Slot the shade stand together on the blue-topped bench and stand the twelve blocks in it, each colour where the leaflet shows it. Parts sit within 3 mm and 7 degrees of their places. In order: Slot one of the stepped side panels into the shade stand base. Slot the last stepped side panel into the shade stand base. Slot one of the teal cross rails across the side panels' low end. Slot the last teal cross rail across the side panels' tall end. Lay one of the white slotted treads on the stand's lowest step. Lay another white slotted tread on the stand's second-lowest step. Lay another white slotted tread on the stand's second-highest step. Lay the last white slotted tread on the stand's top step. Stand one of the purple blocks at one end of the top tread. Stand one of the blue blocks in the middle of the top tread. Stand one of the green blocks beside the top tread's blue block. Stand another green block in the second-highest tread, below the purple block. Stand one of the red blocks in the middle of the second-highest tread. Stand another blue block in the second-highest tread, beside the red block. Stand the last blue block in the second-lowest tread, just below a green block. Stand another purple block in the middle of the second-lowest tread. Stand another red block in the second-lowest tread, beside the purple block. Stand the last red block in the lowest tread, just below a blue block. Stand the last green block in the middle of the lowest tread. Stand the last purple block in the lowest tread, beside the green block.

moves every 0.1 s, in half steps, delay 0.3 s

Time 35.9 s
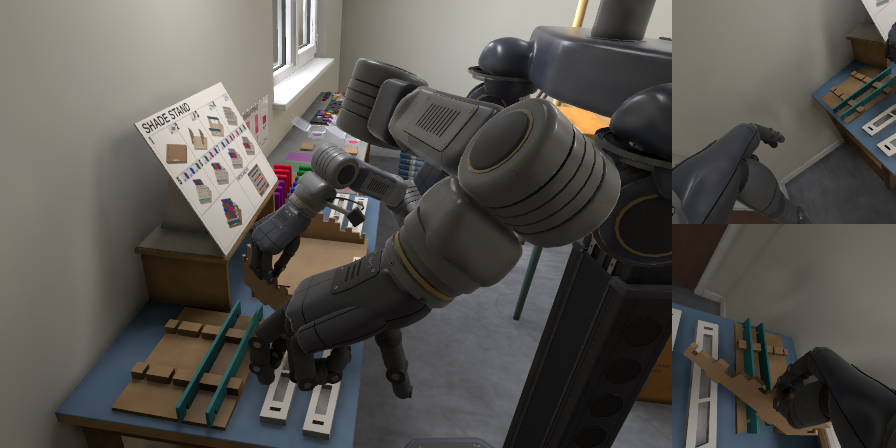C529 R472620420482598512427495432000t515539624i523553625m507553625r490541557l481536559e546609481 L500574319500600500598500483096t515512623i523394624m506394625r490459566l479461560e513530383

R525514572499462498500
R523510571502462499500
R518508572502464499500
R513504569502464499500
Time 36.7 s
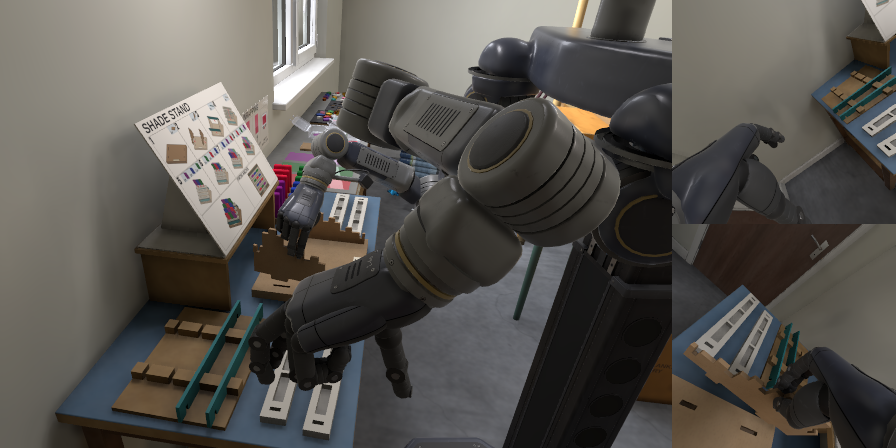C529 R482624452478598500478495403000t515539624i523553625m507553625r490541557l481536559e563610492 L500574319500600500598500483096t515512623i523394624m506394625r490459566l479461560e513530383

R502502503
hold
hold
hold
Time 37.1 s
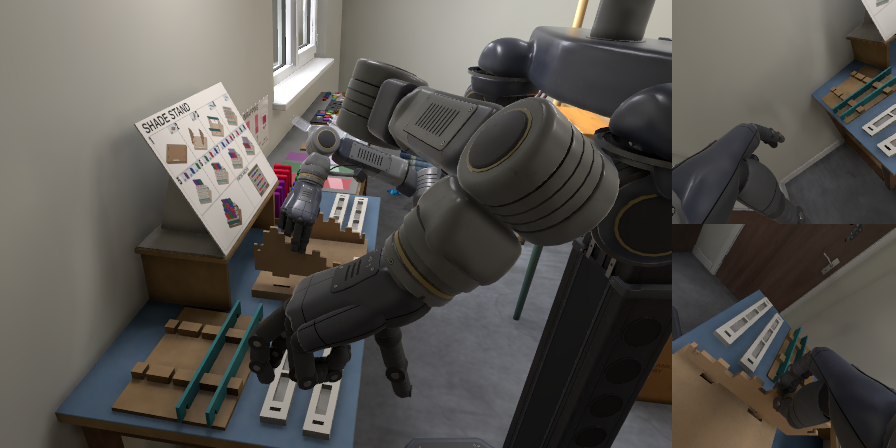C529 R483626458479598497489495401000t515539624i523553625m507553625r490541557l481536559e562607497 L500574319500600500598500483096t515512623i523394624m506394625r490459566l479461560e513530383

hold
hold
R502500496
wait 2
R502498499
hold
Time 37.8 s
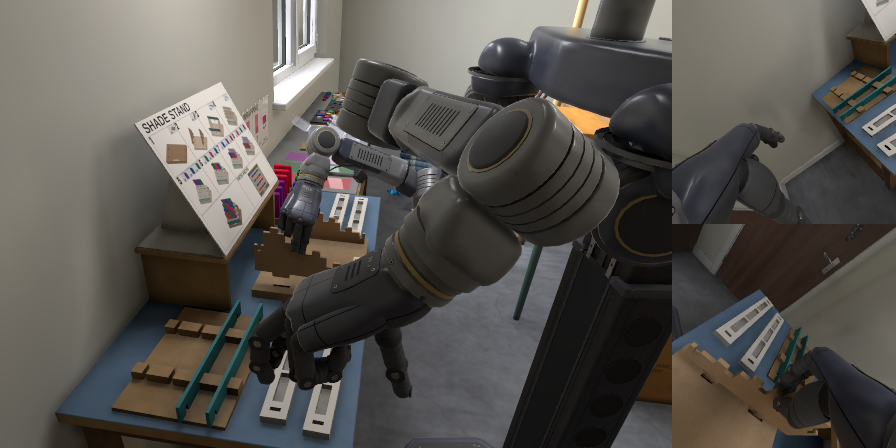C529 R483627458479598498489495401000t515539624i523553625m507553625r490541557l481536559e562607497 L500574319500600500598500483096t515512623i523394624m506394625r490459566l479461560e513530383

R502500499499500498500
R503504498501498494500
R502508496503498490500
R502510496503500488500
R502510496501500489500
R503510495501500489500
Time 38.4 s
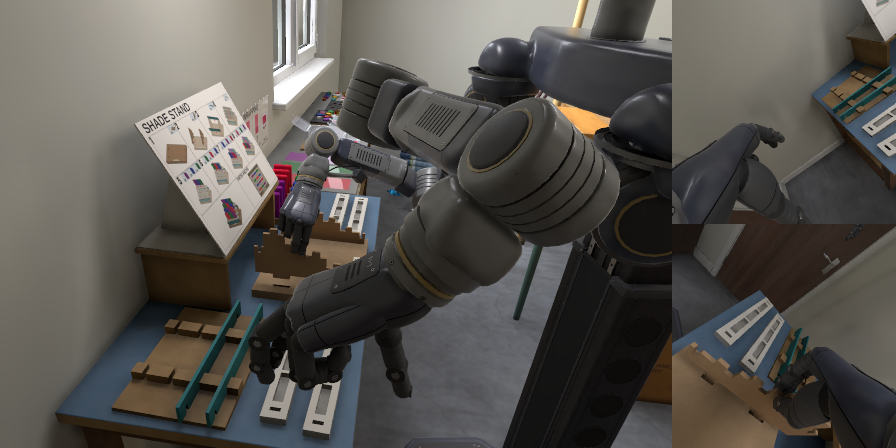C529 R483627457481598497489495401000t515539624i523553625m507553625r490541557l481536559e561607497 L500574319500600500598500483096t515512623i523394624m506394625r490459566l479461560e513530383

R503508495501500492500
R502506499
R499504498
R495500494500500500500
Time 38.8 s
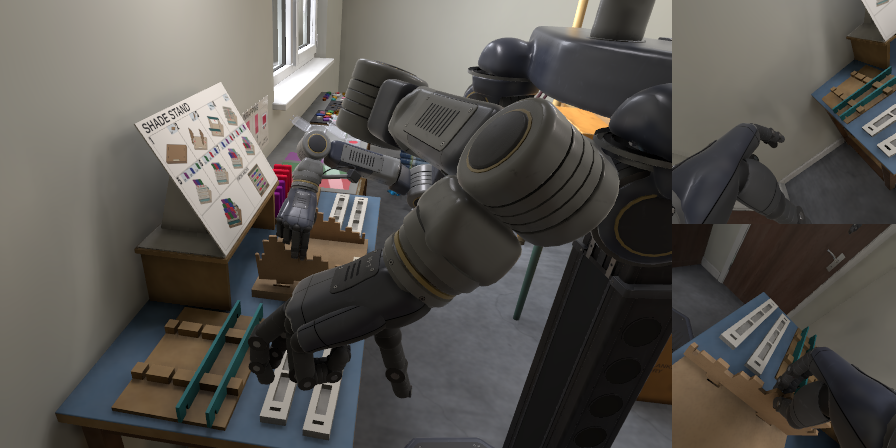C529 R483630457490599499489497401000t515539624i523553625m507553625r490541557l481536559e558605498 L499574319500600500598500483096t515512623i523394624m506394625r490459566l479461560e513530383

R493500491
R491500492
R492498496
R494498505496500501500
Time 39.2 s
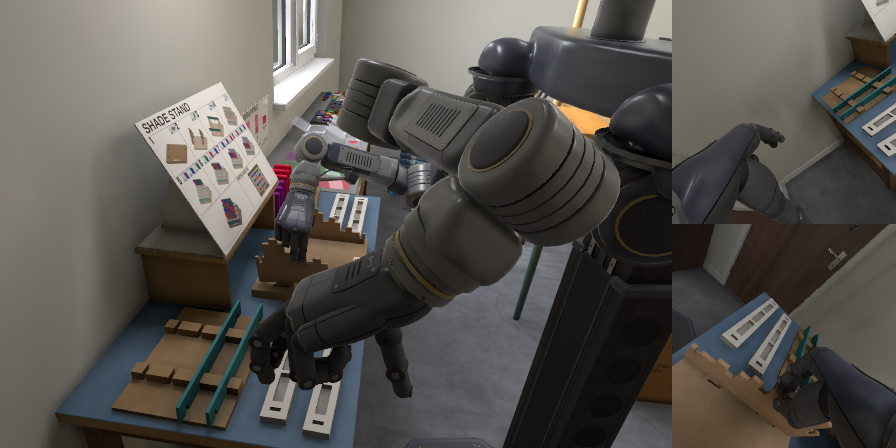C529 R482631456491600499489498401000t515539624i523553625m507553625r490541557l481536559e557605498 L500574319500600500598500483096t515512623i523394624m506394625r490459566l479461560e513530383

R496498511491500502500
R497500512492502503500
R500502513492502503500
R504506512491500505500
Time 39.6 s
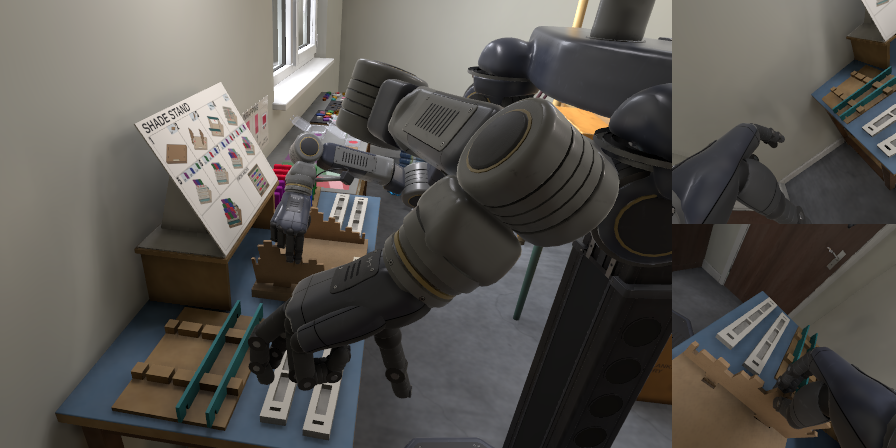C529 R480631456492600498489497401000t515539624i523554625m507553625r490541557l481536559e555604498 L499574319500600500598500483096t515512623i523394624m506394625r490459566l479461560e513530383

R508508514488500507500
R510510520481502508500
R511510517481502508500
R511506507493500508500
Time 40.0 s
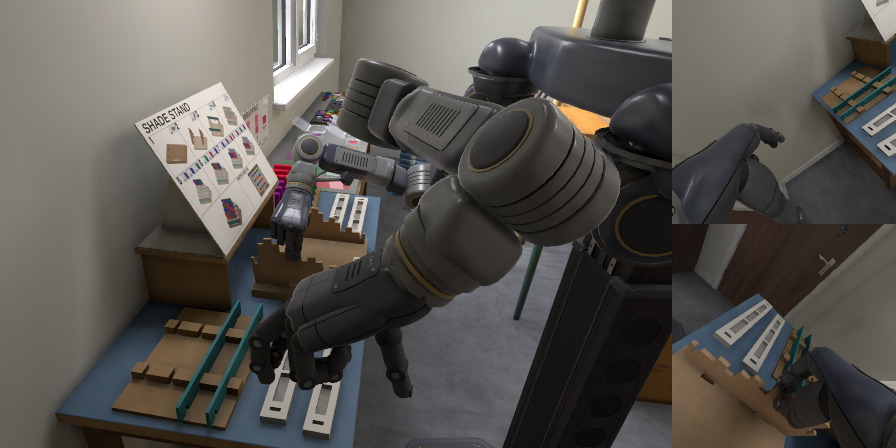C529 R480632458489599491489490401000t515539624i523554625m507553625r490541557l481536559e557605497 L500574319500600500598500483096t515512623i523394624m506394625r490459566l479461560e513530383

R507504492509500505500
R503502478523500500500
R501500469533500497500
R499500466538498496500e467482516
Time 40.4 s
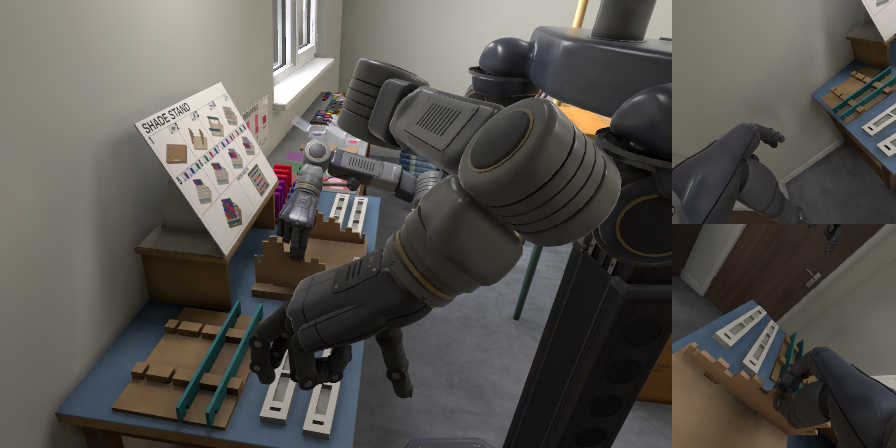C529 R482633461483597480489478403000t515539623i523554625m507553625r490541557l481536559e563609494 L500574319500600500598500483096t515512623i523394624m506394625r490459566l479461560e513530383

R499500470532500498500e468482515
R500498484518500501500
R503498495501500502500
R506498508485500507500
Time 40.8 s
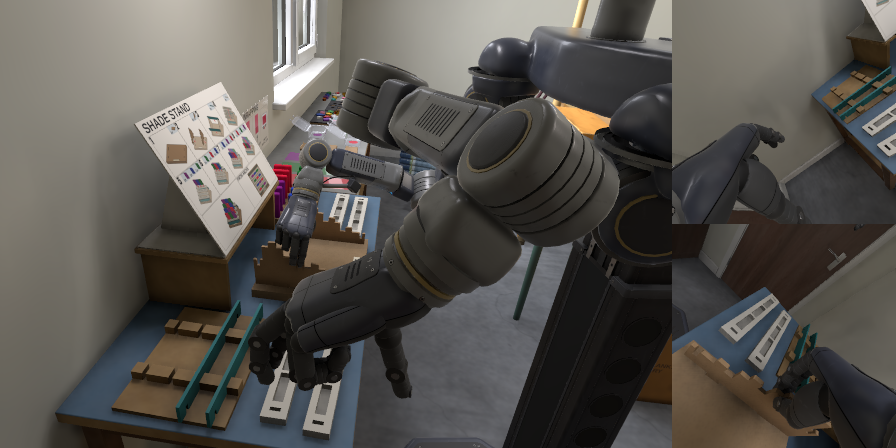C529 R482634456485599502490500401000t515539624i523554625m507553625r490541557l481536559e559607495 L499574319500600500598500483096t515512623i523394624m506394625r490459566l479461560e513530383

R507498515478500507500
R508500514481500508500
R507502509488500507500
R504504505494500502500
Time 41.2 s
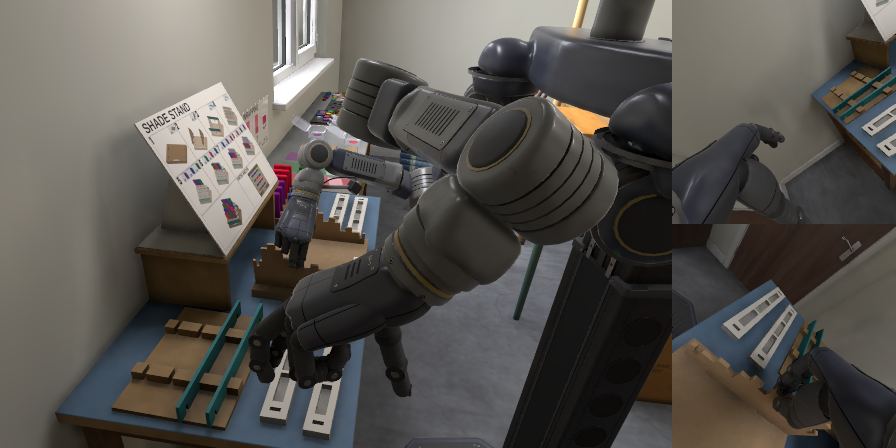C529 R482634455483598505489503401000t515539624i523553625m507553625r490541557l481536559e560607495 L499574319500600500598500483096t515512623i523394624m506394625r490459566l479461560e513530383

R503504500
hold
hold
Rt504533483i497483492m498483490l500499501
